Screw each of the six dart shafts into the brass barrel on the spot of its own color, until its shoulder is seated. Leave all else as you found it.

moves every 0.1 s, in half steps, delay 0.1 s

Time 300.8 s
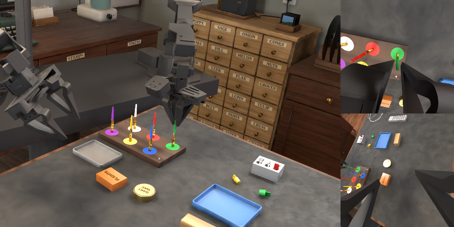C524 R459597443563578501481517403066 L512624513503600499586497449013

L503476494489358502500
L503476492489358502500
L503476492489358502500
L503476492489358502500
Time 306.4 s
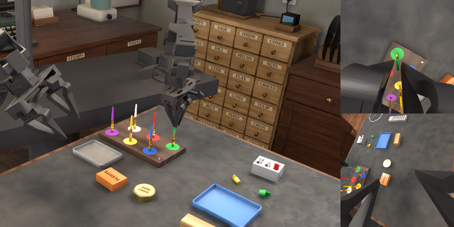C524 R459597443563578501481517403066 L512624513503600499475500403014

L501474492489358502500
L501474492489360502500
L501472492489358502500
L499472492489358502500
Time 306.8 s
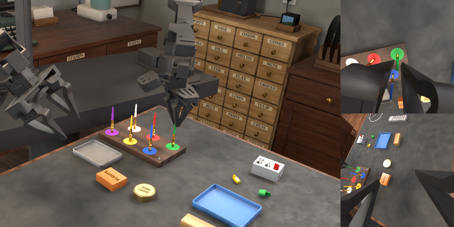C524 R459597443563578501481517403066 L513624513503600499557498418014

L501472492489358502500
L501472492489360502500
L499472492489360502500
L499472492489358502500
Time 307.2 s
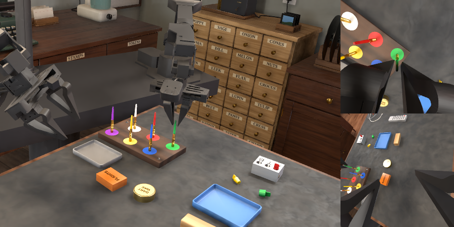C524 R459597443563578501481517403066 L513624513503600500599497489014

L499472492489358504500
L501474492489358504500
L501474492489358502500
L501474492489356502500
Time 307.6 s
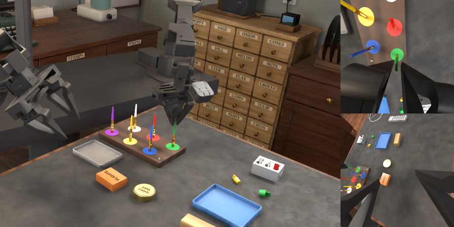C524 R459597443563578501481517403066 L512624513503600500574498567014

L501474492489358502500
L501474492489358502500
L501476492489358502500
L501476492489358502500
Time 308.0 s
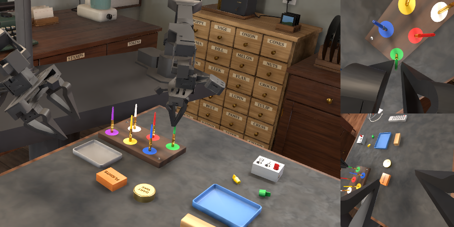C524 R459597443563578501481517403066 L512624513503600500498500600014

L501476492489358502500
L501476492489358502500
L501476492489358502500
L503476492489366502500
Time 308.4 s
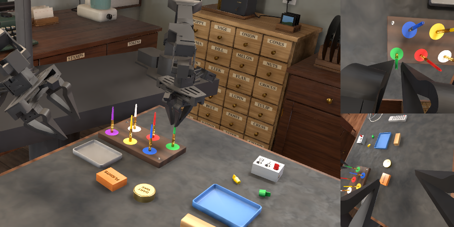C524 R459597443563578501481517403066 L512624513503600500423502564014

L503476492490406500500
L503476492492452501500
hold
hold
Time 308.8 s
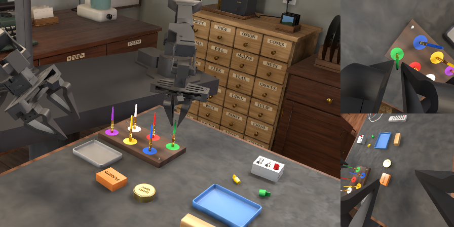C524 R459597443563578501481517403066 L512624513503600499402503518014

L503474494494544499486
L501474494496592497500
L501474494498630498500
L501474494498640498500
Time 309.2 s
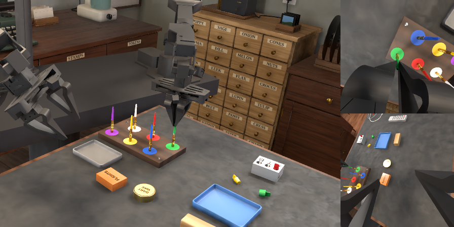C524 R459597443563577501481517403066 L513624513503600499412503547003

L501474494498642498500
L501474494498642498500
L499474494498642498500
L499474494498642498500
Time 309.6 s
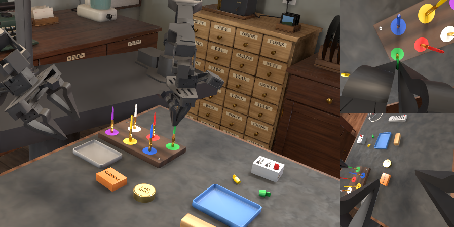C524 R459597443563578501481517403066 L513624513503600499478501598003

L499472496498640498500
L499472496498640498500
L499472496498642498500
L499472496498642498500
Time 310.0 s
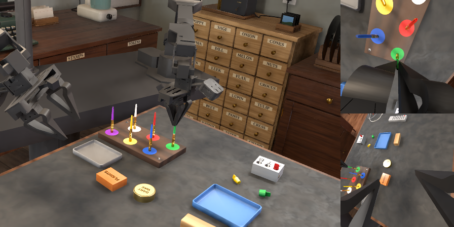C524 R459597443563578501481517403066 L513624513503600499559499581003

L499472496498642498500
L499472496498642498500
L499474496499642496500
L499474496499642496500
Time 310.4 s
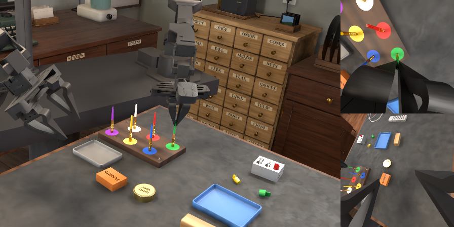C524 R459597443563578501481517403066 L513624513503600499600497508003

L499474496499640496500
L501474496499642496500
L501474496499642496500
L501474496499642496500
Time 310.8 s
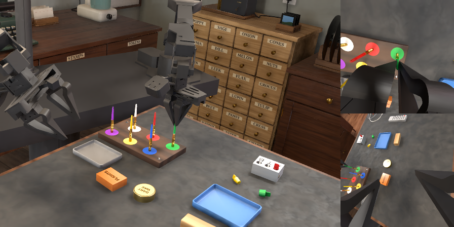C524 R459597443563577501481517403066 L512624513503600499572497431003

L501474496498642498500
L501474496498642498500
L501474496498642498500
L501472496498640498500
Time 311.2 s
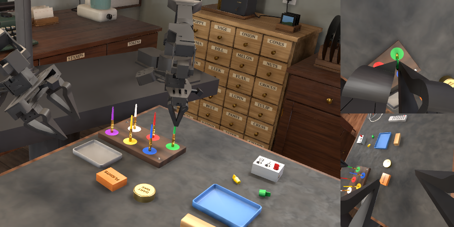C524 R459597443563577501481517403066 L512625513503600499494499400003

L503472496498640498500
L503474496498640498500
L503474496498642498500
L503472496498634498500
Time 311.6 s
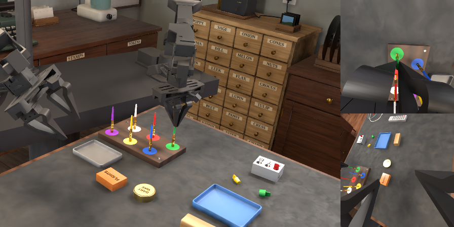C524 R459597443563577501481517403066 L512625513503600499421502438003

L503472496496594497500
L503472494496540499510
L503472494494470501500
L501472494492416501500
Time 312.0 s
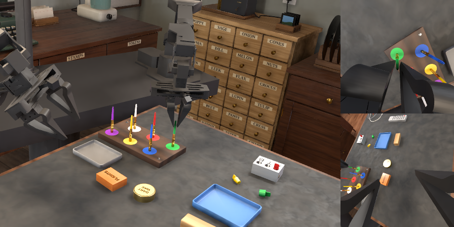C524 R459597443563578501481517403066 L512625513503600499402503483013

L501472492489380502500
L503472492489368502500
L501472492489366502500
L501472492489366502500
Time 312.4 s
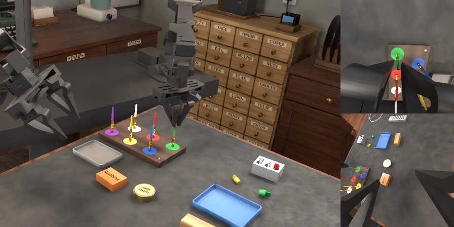C524 R459597443563578501481517403066 L512625513503600500434502425013

L503472492489366502500
L503472492489366502500
L501472492489366502500
L501472492489366502500
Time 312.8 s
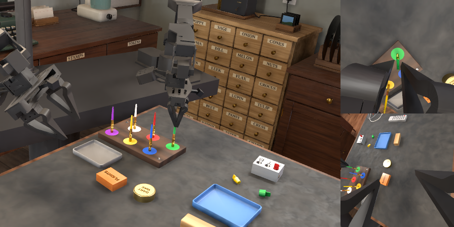C524 R459597443563578501481517403066 L512625513503600499509499400013

L501472492489366502500
L501472492489366502500
L501472492489366502500
L502474490489366502500
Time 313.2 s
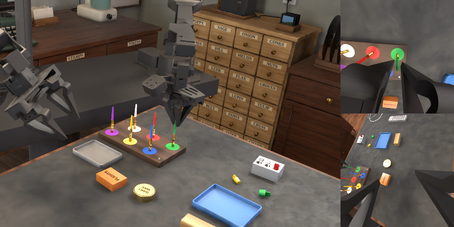C524 R459597443563578501481517403066 L512625513503600499578497438013

L502474490489366502500
L502474490489366502500
L501474492489366502500
L501472492489366502500
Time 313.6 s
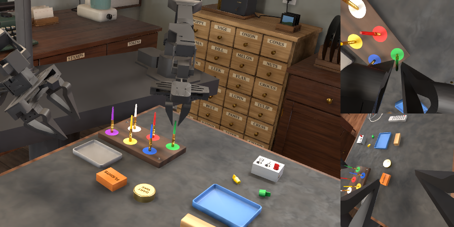C524 R459597443563578501481517403066 L513624513503600499599497513013

L501472492489366502500
L501472492489366502500
L501474492489366502500
L501474492489366502500
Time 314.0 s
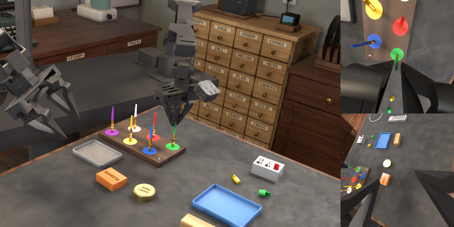C524 R459597443563578501481517403066 L513624513503600499559499581013

L501474492489366502500
L501474492489366502500
L501474492489366502500
L501474494489372502500
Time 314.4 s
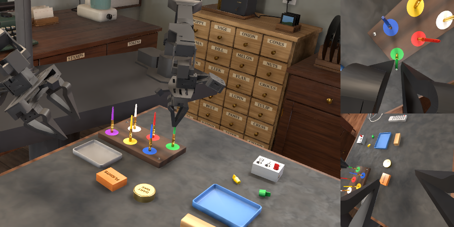C524 R459597443563578501481517403066 L513624513503600499482501598013

L501476494491410503500
L501476494492454501500
hold
hold
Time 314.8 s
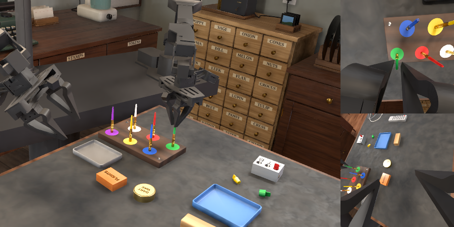C524 R459597443563578501481517403066 L513625513503600499438502579013

L501474494494498501487
hold
hold
hold
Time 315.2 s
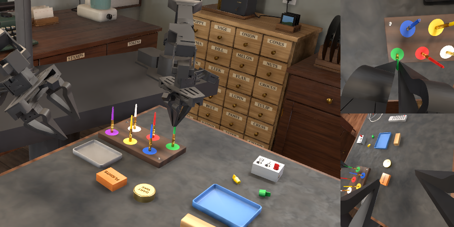C524 R459597443563578501481517403066 L513625513503600499438502578003

L501474494494506499500
L501474494496544499500
L501472494496588497500
L499472494498620498500
L499472492498630498500
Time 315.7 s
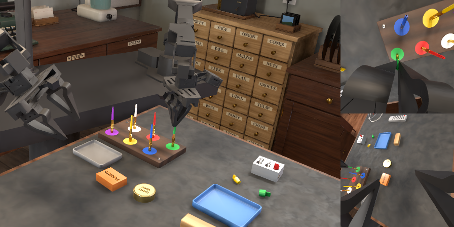C524 R459597443563578501481517403066 L513625513503600499465502594003

L499474494498634498500
L499474494498634498500
L499474494498634498500
L499474494498634498500
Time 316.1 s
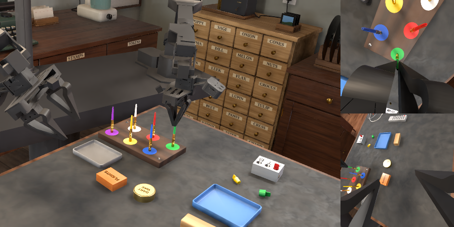C524 R459597443563578501481517403066 L513625513503600499542500591003

L499474496498634498500
L499474496499634496500
L499474496499634496500
L501472496499634496500
